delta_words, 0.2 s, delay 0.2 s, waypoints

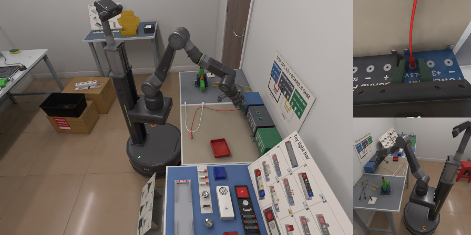R 368 848 966, 55 84 0, 0 0 100, 26. Base. Camera 1699, -4 68 73, 100 6 0

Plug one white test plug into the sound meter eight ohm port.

R left 20 up 20 tipnear 1 tipright 1 B500500500
